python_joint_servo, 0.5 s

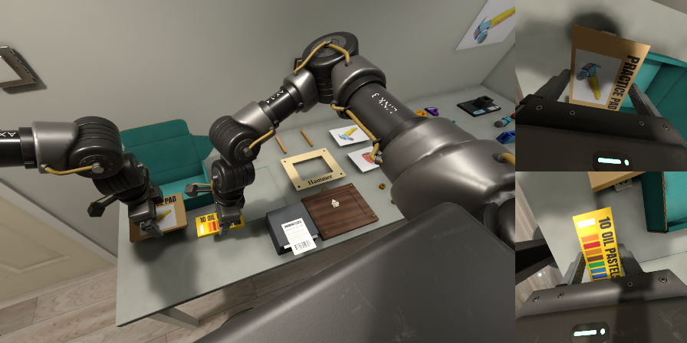R joints 90 18 -113 118 -56 -16 -75, 418 -64 91, 6 24 -97, 99 -17 1, 58. L joints 99 10 -120 102 -60 -2 84, 502 93 112, 9 -1 -100, 99 -11 9, 105. Torso joints 759. Base. Head -26 52. Camera 118 -32 669, 56 -27 -78, -44 -90 0
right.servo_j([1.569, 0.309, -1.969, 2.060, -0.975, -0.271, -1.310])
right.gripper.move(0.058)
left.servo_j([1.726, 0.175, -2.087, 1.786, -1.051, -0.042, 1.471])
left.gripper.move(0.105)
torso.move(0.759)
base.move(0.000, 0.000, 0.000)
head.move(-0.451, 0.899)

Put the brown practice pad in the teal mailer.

right.servo_j([1.569, 0.308, -1.968, 2.061, -0.975, -0.272, -1.308])
right.gripper.move(0.054)
left.servo_j([1.688, -0.081, -2.151, 1.145, -1.066, 0.335, 1.166])
left.gripper.move(0.098)
